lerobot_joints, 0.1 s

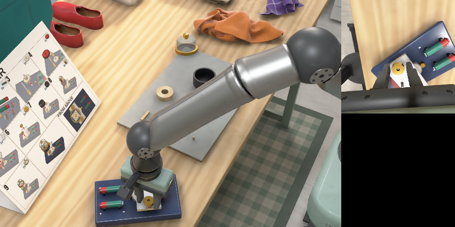R joints -53 42 -16 89 13 51 118, 470 387 68, 0 0 -100, 100 9 0, 33. Torso joints 514. Base. Camera 121 909 1027, 33 -60 -73, -87 -49 0
{"j1.pos": -52.6, "j2.pos": 42.2, "j3.pos": -15.6, "j4.pos": 89.0, "j5.pos": 13.4, "j6.pos": 50.6, "j7.pos": 117.5, "grip.pos": 30, "t1.pos": 513.8, "forward.pos": 0.0, "left.pos": 0.0, "turn_left.pos": 0.0}

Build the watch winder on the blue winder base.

{"j1.pos": -52.6, "j2.pos": 40.9, "j3.pos": -15.8, "j4.pos": 88.7, "j5.pos": 12.9, "j6.pos": 52.2, "j7.pos": 117.2, "grip.pos": 30, "t1.pos": 513.8, "forward.pos": 0.0, "left.pos": 0.0, "turn_left.pos": 0.0}
